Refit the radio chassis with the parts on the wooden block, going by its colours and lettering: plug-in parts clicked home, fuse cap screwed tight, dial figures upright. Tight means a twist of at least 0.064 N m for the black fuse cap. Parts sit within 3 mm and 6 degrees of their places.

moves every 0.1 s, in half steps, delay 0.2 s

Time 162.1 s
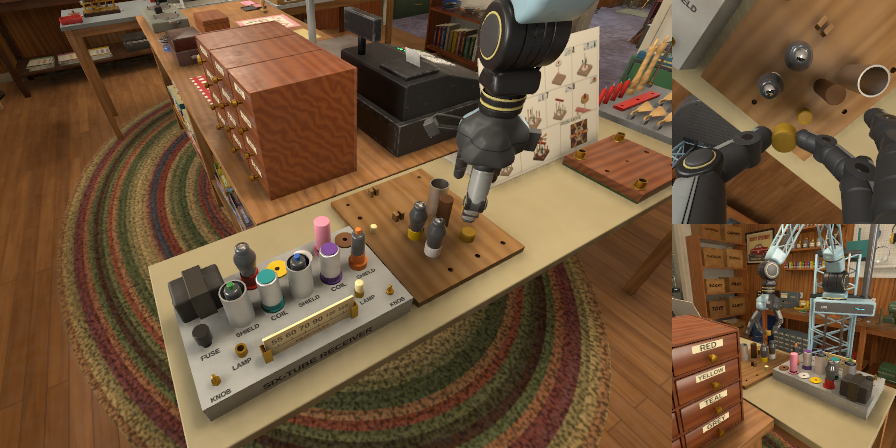C542 R550602367500600501541499591023t500475676i530595676m500522677r470595676e565439300

R411506431498522500500
R411514431500522500500
R414522433500522500500
R423530439500520500500
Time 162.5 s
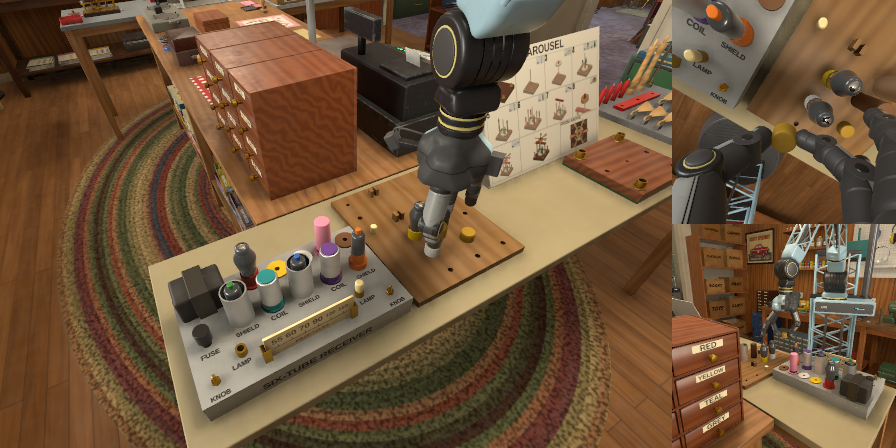C542 R535602355500600501554499584023t500475676i530595676m500522677r470594676e555439291

R438540453498516502500
R457544469500510502500
R479540486
R493526493500502500500
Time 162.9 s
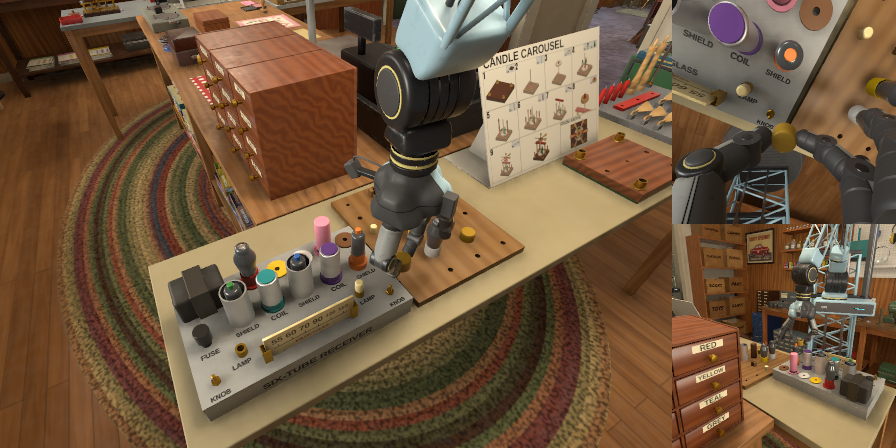C542 R521609344501600501564499577023t500475676i530595677m500522677r470594676e545443288

R500512498
hold
hold
hold
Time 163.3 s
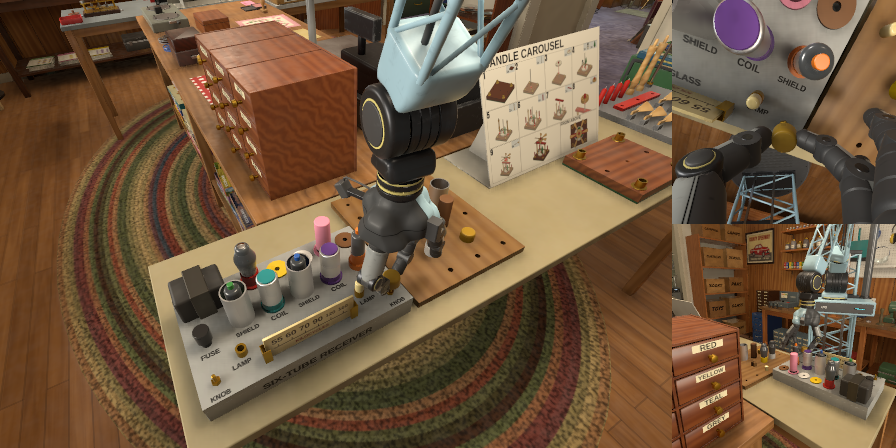C542 R519614343501600501566499576023t500475676i530595677m500522677r470594676e542445289

R502502502498500502500
R502504500
R502508500
R498510498
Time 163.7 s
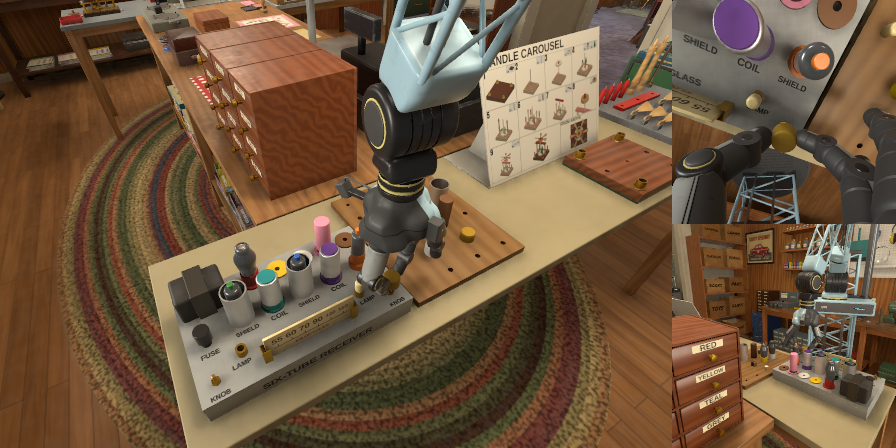C542 R519614343500600500566500576023t500475676i530595677m500522677r470594676e543445290

R498512500
R500512502
R502512502
R502512500
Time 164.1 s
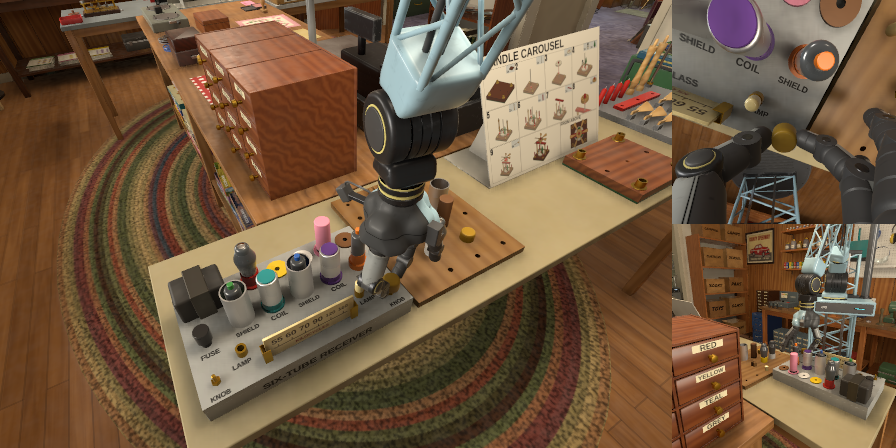C542 R519617343500600500566500576023t500475676i530595677m500522677r470594676e542446292

R500508500
R500504500
hold
hold
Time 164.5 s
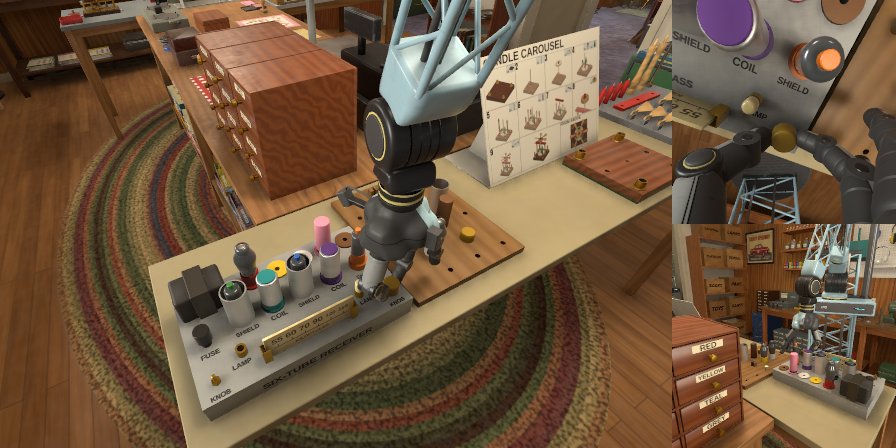C542 R519618343500600500566500576023t500475676i530595677m500522677r470594676e541447293

Rt500510496m500486495
Rt500502499m500497499
Rt500499500m500501500
hold
R500498500t500499500
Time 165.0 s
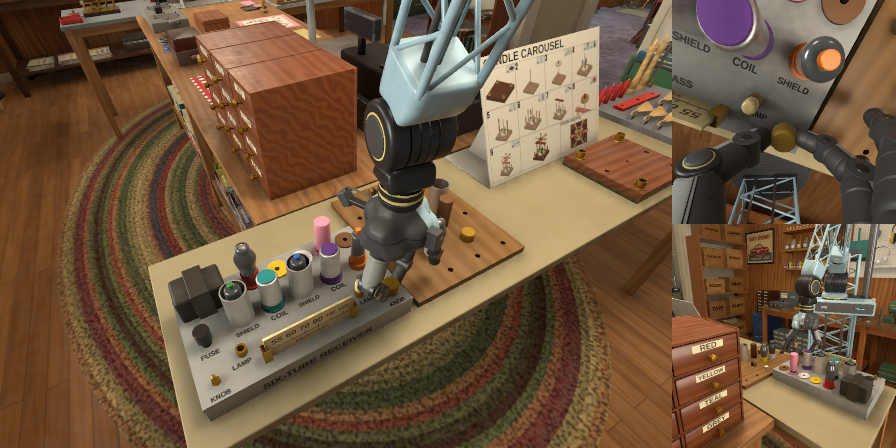C542 R519618343500600500566500576026t500474676i530595677m500523677r470594676e541447293

Rm500501500
Rt500496500i500502499m500503500r500502499
Rt500496500m500504500
Ri500504498r500504499
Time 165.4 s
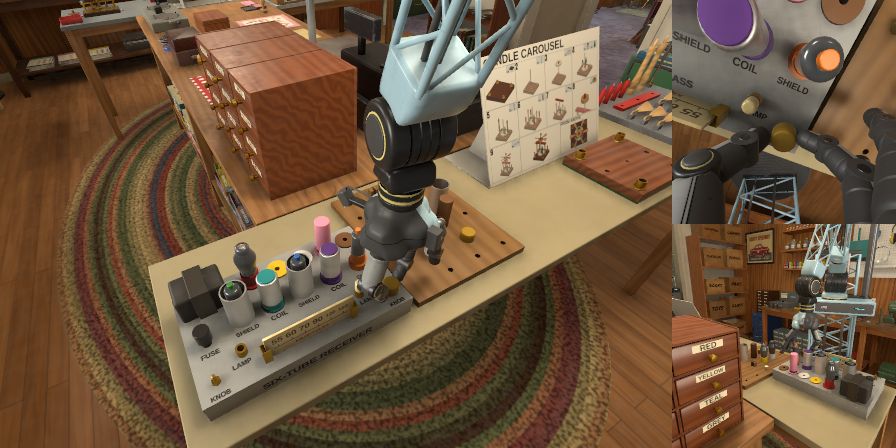C542 R519618343500600500566500576030t500472676i530595676m500525678r470595676e541447293

Ri500515492r500513493
Ri500519489r500517491
Ri500518489r500516490
R500492500i500513490r500514490
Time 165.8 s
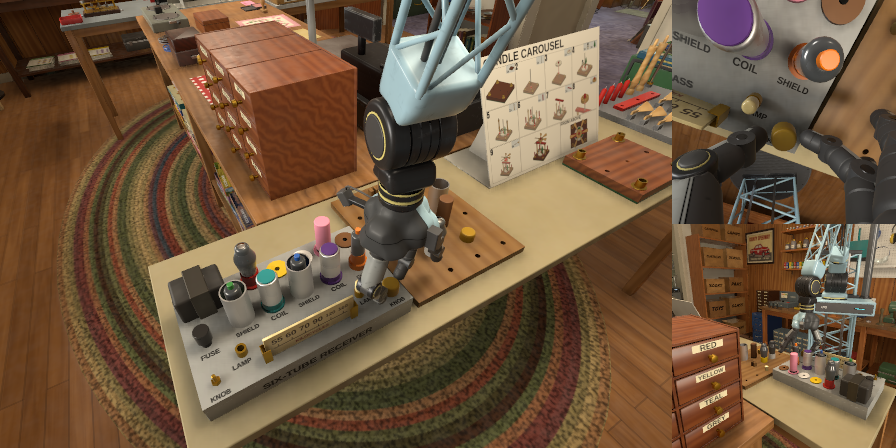C542 R519618343500600500566500576036t500469676i530608670m500528678r470607670e541447293

R500474500i500510492r500512491
R500464500i500507494r500509493
R502474500
hold
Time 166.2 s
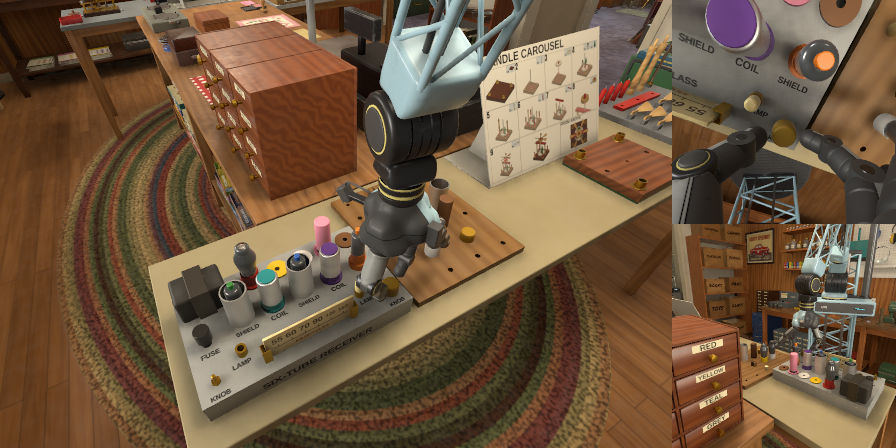C542 R519614343500600500565500576036t500469676i530623658m500528678r470624658e543445290

Ri500502498r500502498
Rt500503500i500502498m500499501r500502498
Rt500505500m500496501
Rt500505500
Rt500505500m500494500
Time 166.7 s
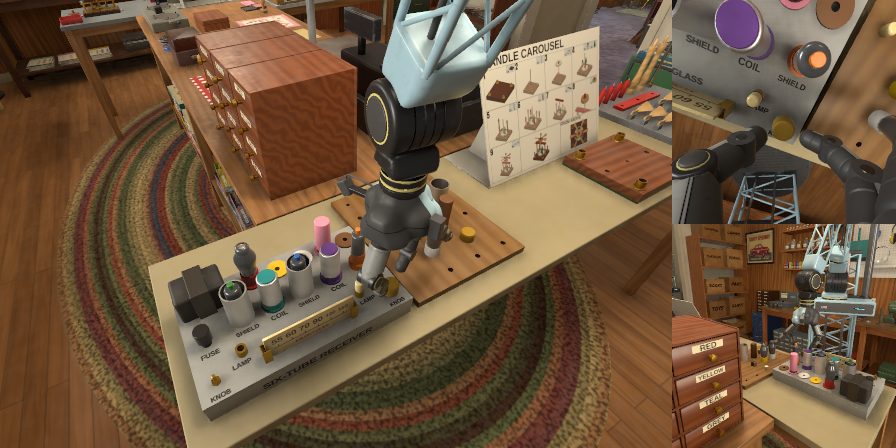C542 R519613342500600500566500576033t500471676i530622659m500527678r470622659e544444289

Rt500505500m500494500
Rt500505500m500494500
Rt500505500m500494500
Rt500505500m500494500
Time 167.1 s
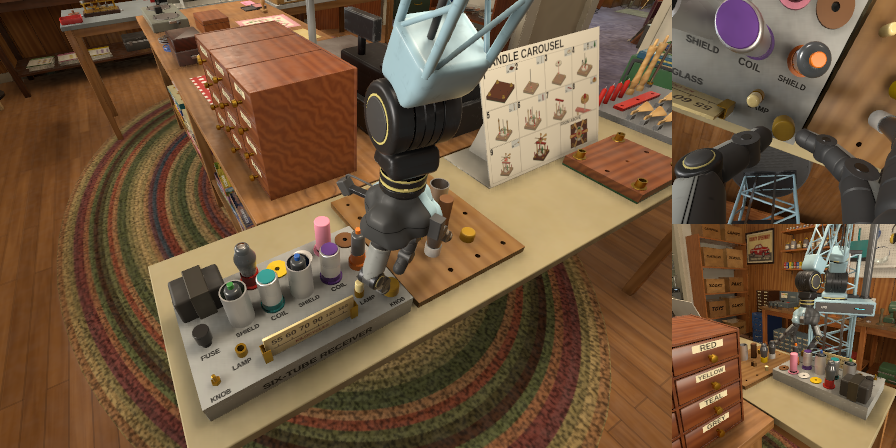C542 R519613343500600500566500576020t500477676i530622659m500520679r470622660e544444290

Rt500505500m500494500
Rt500505500m500494499
Rt500505500m500494499
Rt500505500m500494500
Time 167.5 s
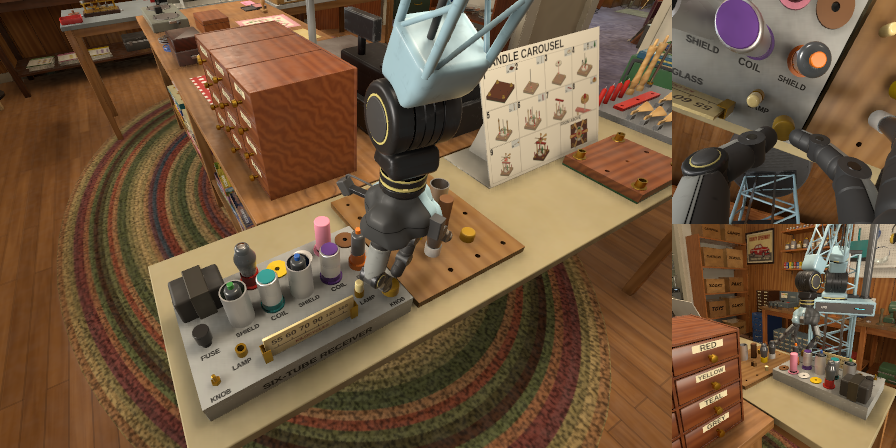C542 R519613343500600500566500576008t500482676i530622659m500513678r470622660e544444290

Rt500505500m500495500
Rt500505500
R500502500t500503500m500499500
R500506502t500505498i500501499m500492497r500502498
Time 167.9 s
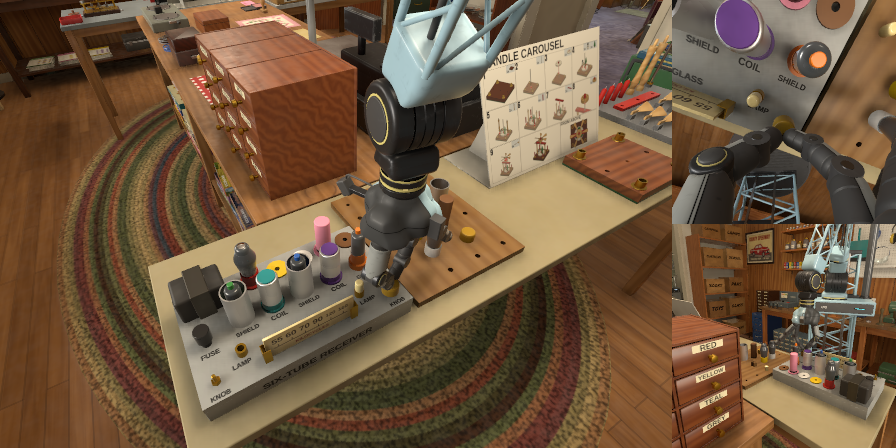C542 R519613343500600500566500576000t500487676i530622659m500508679r470622660e544444290

R500512502t500503498i500496503m500493497r500497503
R502518502i500496503r500496503
R500524500t500505498m500491497
R500528500
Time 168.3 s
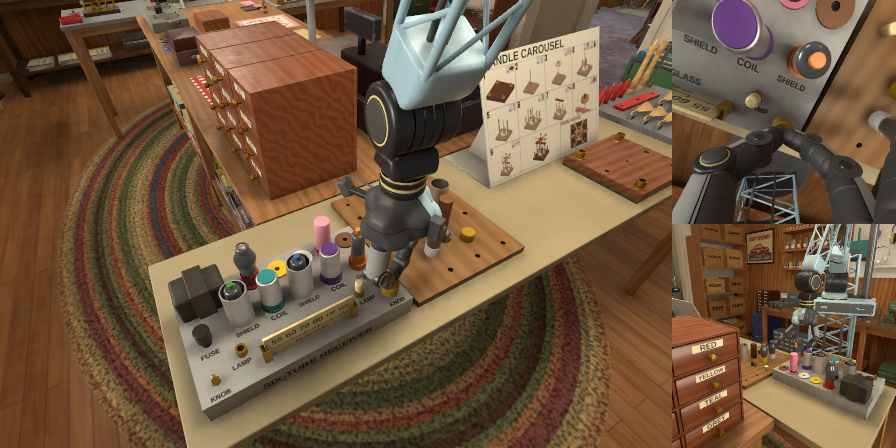C542 R519614343500600500565500576000t500487676i530618663m500507678r470620661e543445291

R500532500r500497502
Ri500505496
R500528500
R500516498
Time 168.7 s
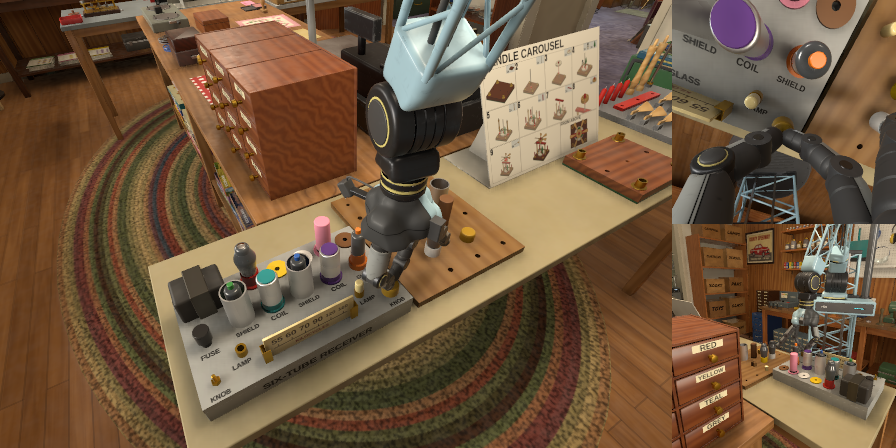C542 R519614343499600500565500576000t500487675i530613666m500507677r470615664e543445291

R500506498
R500504498
hold
hold
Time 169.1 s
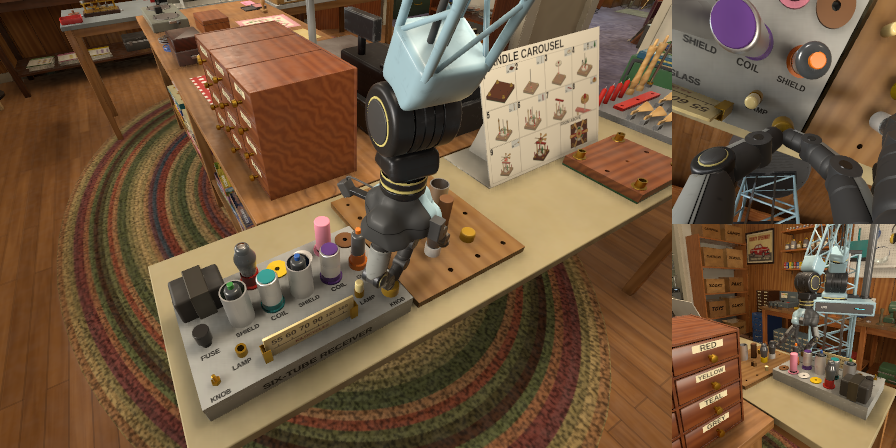C542 R519614343500600500565500576000t500487676i530615665m500507678r470615665e543445290

R500502500t500505498i500505496m500493497
R500496500t500500499m500499498r500503498
R500484500t500494500i500509493m500509500r500507494
R503470504t500501500i500508493m500503500r500509493
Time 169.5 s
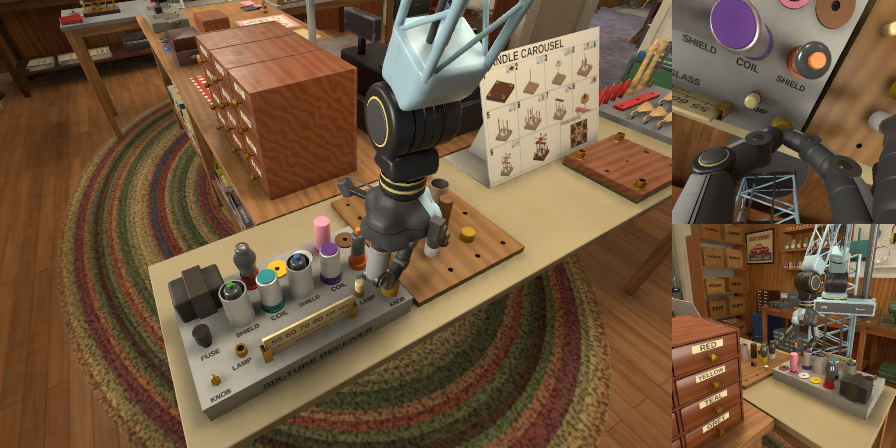C542 R519614343500600500565500576000t500487676i530618663m500507678r470616664e543445290

R511456516t500498501i500505495m500505501r500507494
R521450537500502500500t500495500m500506500
R534456563500506500500t500491500i500501499m500509500
R544470583500508500500t500489500m500511500r500503497
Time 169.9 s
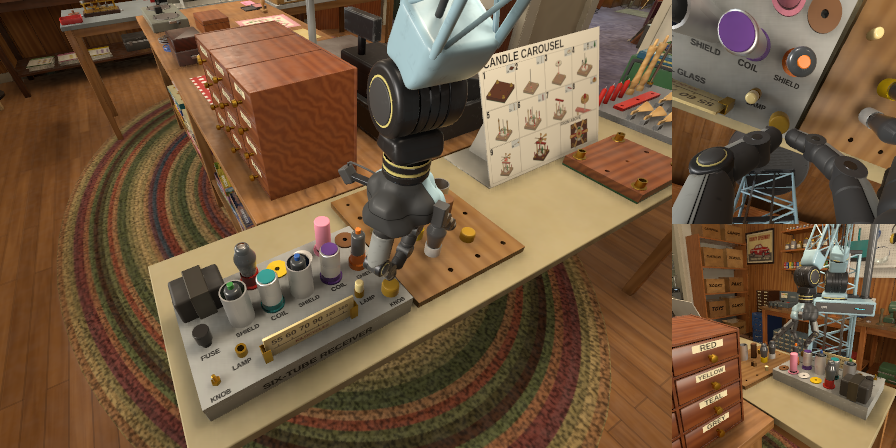C542 R522605348500600500566500575008t500483676i530624657m500514678r470622660e548441287

R551488596500508498500t500488500m500512500
R554498600500508498500t500488500m500512500
R554502600500508500500t500488500m500512500
R554502602500508500500t500489500m500510500r500504496
